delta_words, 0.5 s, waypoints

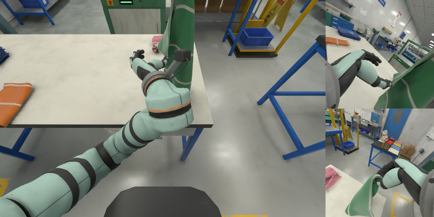R 62 65 404, -3 88 47, 100 0 5, 1, tips 12 34 103, 17 48 105, 3 48 106. L -26 231 328, 30 26 92, 95 0 -31, 58, tips 12 -4 104, 17 -74 106, 3 -74 105. Base. Head 0 46. Camera 1307, 0 83 56, 100 0 0

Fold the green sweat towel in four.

R right 0 close 1t502513495i500490496m500494497 L tipaway 0 close 1t500500500i500499500m500501500 B500500500 E500499
